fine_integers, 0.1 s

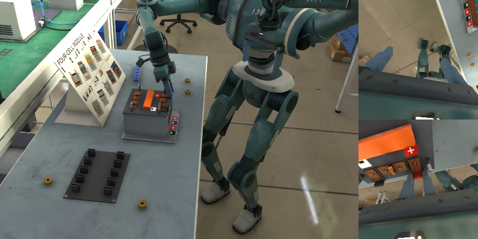R 453 -37 134, -21 22 -95, -72 -69 1, 21. L 328 257 330, 0 0 -100, 0 -100 0, 110. Base. Camera 1216 875 824, -55 -61 -57, -76 65 4
45262,-3652,13357,-27546,11751,4319,2092,32841,25663,32991,31415,23,12,11000,0,0,0

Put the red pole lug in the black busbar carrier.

45254,-3654,13371,-27552,11759,4373,0,32835,25657,32993,31412,26,13,11000,0,-2,0
